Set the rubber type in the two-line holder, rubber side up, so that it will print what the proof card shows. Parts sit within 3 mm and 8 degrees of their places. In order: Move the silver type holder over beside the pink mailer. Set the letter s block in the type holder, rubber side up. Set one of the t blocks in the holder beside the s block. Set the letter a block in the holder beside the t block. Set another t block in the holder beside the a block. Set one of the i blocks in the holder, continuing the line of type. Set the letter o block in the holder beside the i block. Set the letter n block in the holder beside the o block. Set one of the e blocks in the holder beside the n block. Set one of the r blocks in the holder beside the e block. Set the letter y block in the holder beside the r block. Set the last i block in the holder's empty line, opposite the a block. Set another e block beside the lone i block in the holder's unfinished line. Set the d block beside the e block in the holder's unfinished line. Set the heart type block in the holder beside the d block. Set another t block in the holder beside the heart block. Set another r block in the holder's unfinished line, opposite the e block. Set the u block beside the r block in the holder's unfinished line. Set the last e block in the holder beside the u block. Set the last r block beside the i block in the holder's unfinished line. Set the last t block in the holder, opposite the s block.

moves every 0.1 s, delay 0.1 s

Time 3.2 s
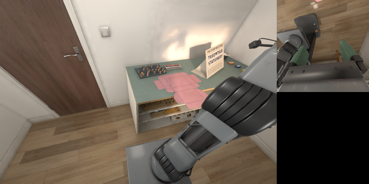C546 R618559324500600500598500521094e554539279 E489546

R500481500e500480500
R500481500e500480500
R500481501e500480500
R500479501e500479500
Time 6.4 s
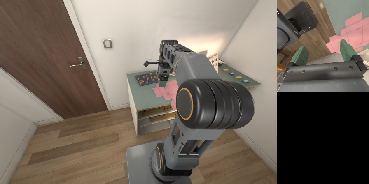C546 R534594361500600500504500600094e536538277 E489546

R491511500501496500500
hold
R500500499500500501500
hold
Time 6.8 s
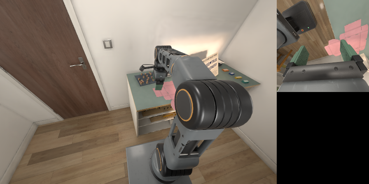C546 R530598361500600500499500600094e536538277 E489546

R501500500
B500500497
B500500491
B500500483
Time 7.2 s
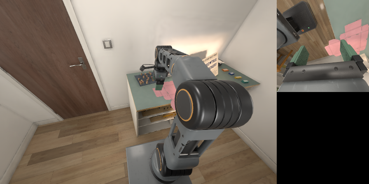C546 R530598361500600500499500600094e536538277 E489546

B501500476
B501500470
B501500465
B501500459
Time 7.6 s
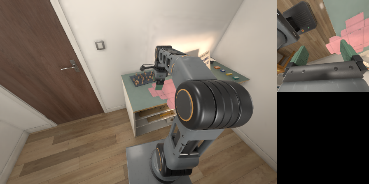C546 R530598361500600500499500600094e535538277 E489546

R501500500 B501500453
B501500447
B501500443
B501500439
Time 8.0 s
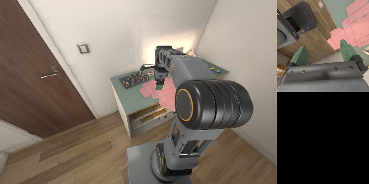C546 R530598361500600500499500600094e536538277 E489546

B502500434
B502500430
B502500426
R501499500500501500500 B501500424
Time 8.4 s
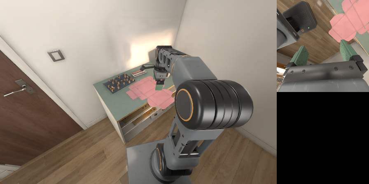C546 R530598361500600500499500600094e536538277 E489546

B501500421
B502500418
B502500417
B502500416
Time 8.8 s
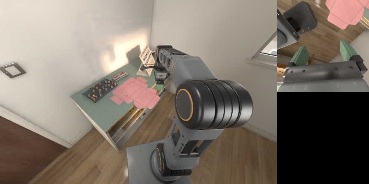C546 R531598361500600500500500600094e535538277 E489546

B502500415
B502500414
B502500416
B502500416
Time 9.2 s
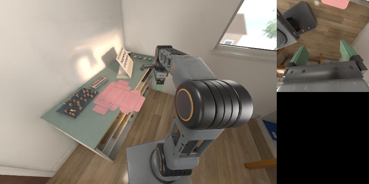C546 R531598361500600500500500600094e536538277 E489546

B502500418
B502500420
B502500423
B502500426
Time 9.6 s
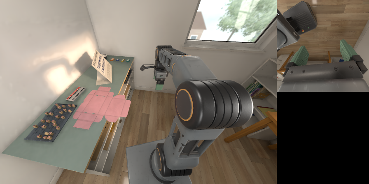C546 R531598361500600500500500600094e536538277 E489546

B501500430
B501500434
B502500438
B502500443
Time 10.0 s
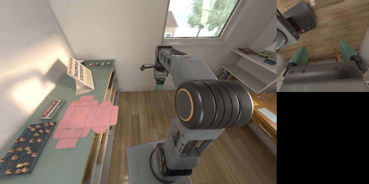C546 R531598361500600500500500600094e536538277 E489546

B501500448
R499500499 B501500453
B501500460
B501500466
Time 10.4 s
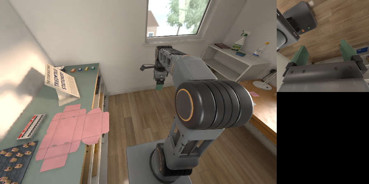C546 R530598361500600500500500600094e535538277 E489546

B501500471
B501500477
B500500485
R499500500500499500500 B500500492
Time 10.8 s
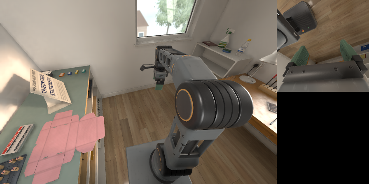C546 R530598361500600500500500600094e536538277 E489546

B501500497
B508500500
B519500502
B531500503
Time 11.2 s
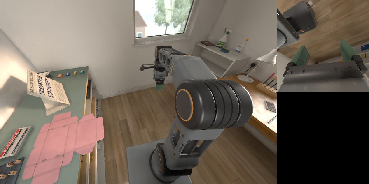C546 R530597361500600500499500600094e536538278 E488546

B540500503
B549500503
B556500504
B562500505
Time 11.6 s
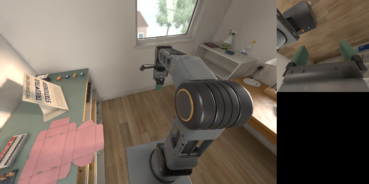C546 R530598361500600500499500600094e536538275 E489546

B564500505
B565500505
B562500505
B558500505
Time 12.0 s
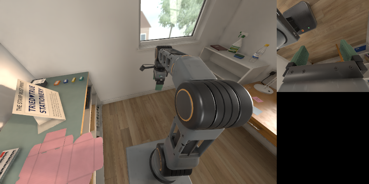C546 R530598361500600500499500600094e537538274 E489546

B552500504
B545500503
B535500503
B524500502
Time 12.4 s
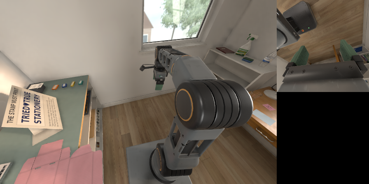C546 R530598361500600500499500600094e536538277 E489546

B512500501
hold
hold
hold
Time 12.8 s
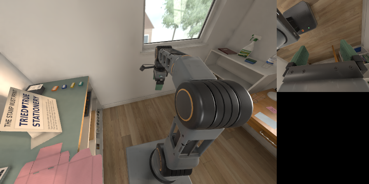C546 R530598361500600500499500600094e536538277 E489546

hold
hold
hold
B500500501
B502500505
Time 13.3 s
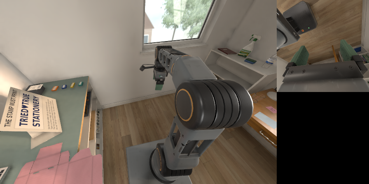C546 R530598361500600500499500600094e536538277 E489546

B506500513
B509500522
B512500531
B516501539
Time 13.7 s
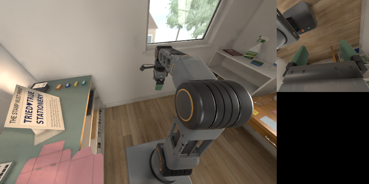C546 R530598361500600500499500600094e536538277 E489546

R499500500 B520501547
B522501552
B525501559
B527502565
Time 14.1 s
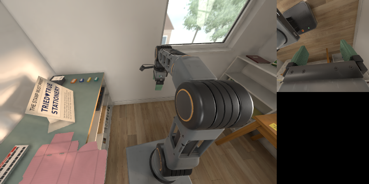C546 R530598361500600500499500600094e536538277 E489546

R499500501 B529502570
B531502573
B532502575
B534503579
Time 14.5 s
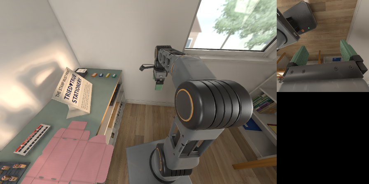C546 R530598361500600500499500600094e536538277 E489546

B535503582
B535503581
B534503579
B534503579
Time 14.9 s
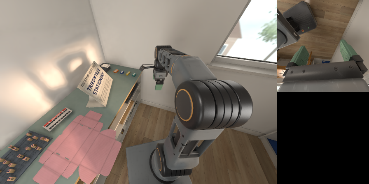C546 R530598361500600500499500600094e536538277 E489546

B532503576
B531503573
B530502569
B528502564
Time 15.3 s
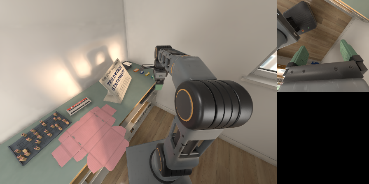C546 R530598361500600500499500600094e536538277 E489546

B526502560
B523502554
B520502546
R501500500 B517501539
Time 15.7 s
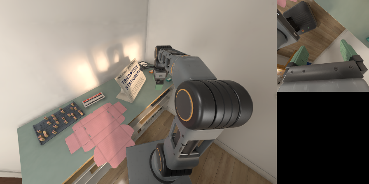C546 R530598361500600500499500600094e536538276 E489546

B514501532
B510501525
B506501517
R501500499 B503501509
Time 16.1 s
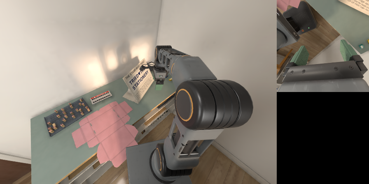C546 R530598361500600500499500600094e536538277 E489546

hold
hold
hold
B501500502
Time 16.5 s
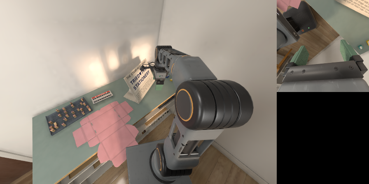C546 R530598361500600500499500600094e536538277 E489546

B504500510
B510500524
B516501540
B521501550
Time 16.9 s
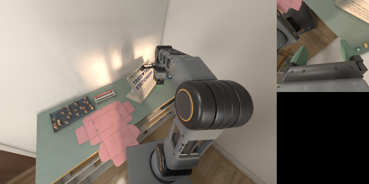C546 R530598361500600500499500600094e536538277 E489546

R499500500 B525501557
R499500500 B527501562
B528502567
B528502568
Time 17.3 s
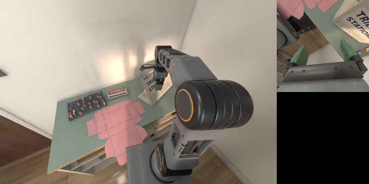C546 R530598361500600500499500600094e536538277 E489546

B526501563
R500500500 B523501555
B518501546
B513501535
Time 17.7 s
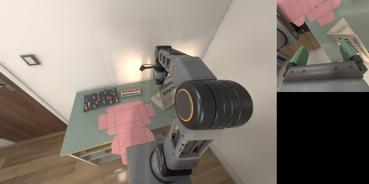C546 R530598361500600500499500600094e536538277 E489546

B507500519
hold
R502500500
hold
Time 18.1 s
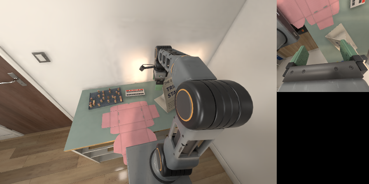C546 R530598361500600500499500600094e536538277 E489546

R500500500
hold
hold
hold
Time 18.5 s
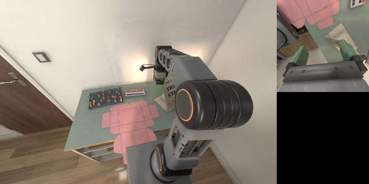C546 R530598361500600500499500600094e536538277 E489546

hold
R498500505
R495501512
R490508523500499501500
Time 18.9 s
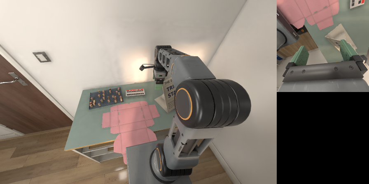C546 R529598363500600500499500600094e535538280 E489546

R486517533500498501500
R481533542500497501500
R478548546500497501500
R475560547500498501500
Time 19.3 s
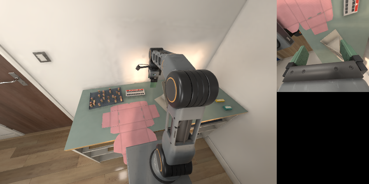C546 R521611380498600499495501600094e532544299 E489546

R473567547501498501500
R471571547501497501500
R469571546501497501500
R468570544501498501500
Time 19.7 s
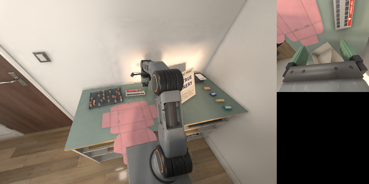C546 R508641400497600499491501600094e525563323 E489546

R467569542501498502500
R468563538501498502500
R472554533501498501500
R480538523
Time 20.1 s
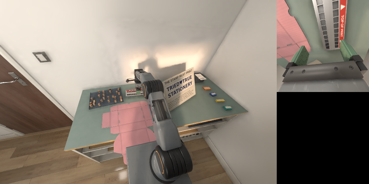C546 R495668416496600499488501599094e518593339 E489546

R487524514501499501500
R494511507
hold
hold
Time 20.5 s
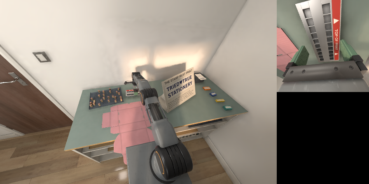C546 R491674420495600499487500599094e516605341 E489546

hold
hold
hold
R499500501
R499503502
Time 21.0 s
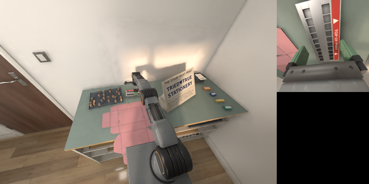C546 R491674420495600499487500599094e516606341 E489546

R498505502
R498505502
R498504502499500500500
R499505502
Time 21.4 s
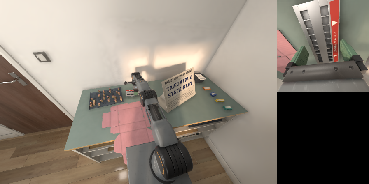C546 R490676421495600499487501599094e515612342 E489546

R499506502500501500500
R500506501
R500505500
R500506500
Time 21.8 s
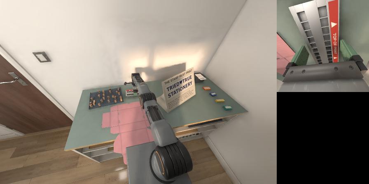C546 R490679422495600499488501599094e515616342 E489546

R500506500
R500506500
R500505500
R500505500
